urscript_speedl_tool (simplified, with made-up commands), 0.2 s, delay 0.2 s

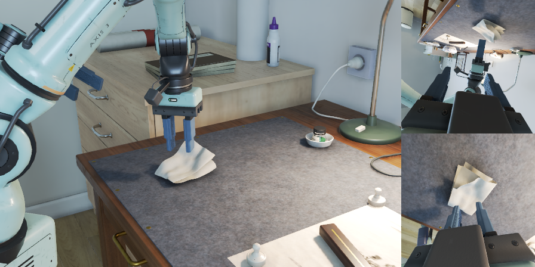R -54 388 915, 2 100 0, 96 -2 -28, 32. L -255 270 961, 82 38 -43, 47 0 88, 70. Camera 464, -1 37 93, 100 3 0

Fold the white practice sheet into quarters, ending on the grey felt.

right: speedl(in_tool([0.038, -0.009, 0.049, 0.04, -0.03, 0.70]), a=5)
right: rq_move(168)
left: speedl(in_tool([0.000, 0.000, 0.000, 0.00, 0.00, 0.00]), a=5)
left: rq_move(66)
